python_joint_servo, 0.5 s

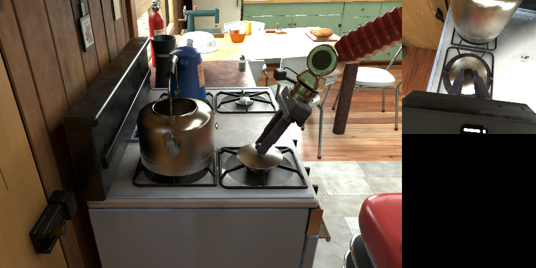R joints -67 -2 126 24 29 139, 168 490 72, 0 51 -86, 100 0 0, 27. Camera -630 631 555, 87 3 -49, 2 -100 -2
arm.servo_j([-1.173, -0.028, 2.205, 0.417, 0.505, 2.424])
arm.gripper.move(0.027)

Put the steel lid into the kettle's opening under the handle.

arm.servo_j([-1.176, -0.075, 2.129, 0.343, 0.617, 2.513])
arm.gripper.move(0.000)
